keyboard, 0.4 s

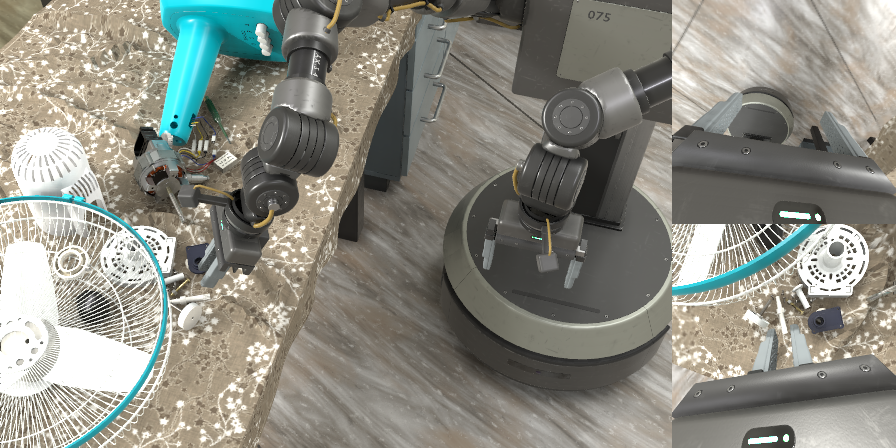R -206 1098 773, -49 87 -10, -21 0 98, 19. L 266 1106 779, 0 100 0, -96 0 30, 110. Camera 1160, -1 79 62, 100 2 0

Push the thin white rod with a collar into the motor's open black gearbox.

R> a8 f19 s4 q1
